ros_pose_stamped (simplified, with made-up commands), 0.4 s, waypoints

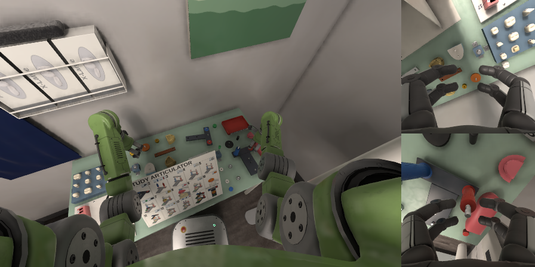R 516 -407 872, -1 1 -100, 66 -75 -1, 38, tips 18 -27 130, 18 27 131, -18 26 130, -18 -26 130. L 477 297 1014, 0 0 -100, 26 97 0, 35, tips 18 25 131, 18 -26 130, -18 -26 130, -18 26 131. Base. Head -7 56. Camera 105 -9 1682, 56 -7 -83, -12 -99 0
right_pose: {position: {x: 0.5156, y: -0.4066, z: 0.8720}, orientation: {x: -0.935, y: -0.356, z: 0.002, w: 0.007}}
right_gripper: {position: 0.0379}
right_thumb: {thumb_x: 0.0185, thumb_y: -0.0271, thumb_z: 0.1302}
right_index: {index_x: 0.0184, index_y: 0.0268, index_z: 0.1309}
right_middle: {middle_x: -0.0184, middle_y: 0.0262, middle_z: 0.1304}
right_ring: {ring_x: -0.0184, ring_y: -0.0264, ring_z: 0.1304}
left_pose: {position: {x: 0.4766, y: 0.2973, z: 1.0143}, orientation: {x: 0.130, y: 0.992, z: 0.001, w: 0.000}}
left_gripper: {position: 0.0353}
left_thumb: {thumb_x: 0.0183, thumb_y: 0.0252, thumb_z: 0.1308}
left_index: {index_x: 0.0184, index_y: -0.0261, index_z: 0.1303}
left_middle: {middle_x: -0.0184, middle_y: -0.0255, middle_z: 0.1304}
left_ring: {ring_x: -0.0184, ring_y: 0.0257, ring_z: 0.1308}
base: {forward: 0.0000, left: 0.0000, turn_left: 0.000}
head: {pan: -0.120, tilt: 0.972}

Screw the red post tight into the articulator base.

right_pose: {position: {x: 0.5288, y: -0.4115, z: 0.8717}, orientation: {x: -0.697, y: -0.717, z: 0.000, w: 0.002}}
right_gripper: {position: 0.0385}
right_index: {index_x: 0.0184, index_y: 0.0268, index_z: 0.1314}
right_middle: {middle_x: -0.0184, middle_y: 0.0258, middle_z: 0.1300}
right_ring: {ring_x: -0.0184, ring_y: -0.0267, ring_z: 0.1305}
left_pose: {position: {x: 0.4764, y: 0.2975, z: 1.0144}, orientation: {x: 0.130, y: 0.992, z: 0.000, w: 0.000}}
left_index: {index_x: 0.0184, index_y: -0.0260, index_z: 0.1304}
left_middle: {middle_x: -0.0184, middle_y: -0.0254, middle_z: 0.1304}
left_ring: {ring_x: -0.0184, ring_y: 0.0256, ring_z: 0.1308}
base: {forward: 0.0002, left: 0.0001, turn_left: 0.000}
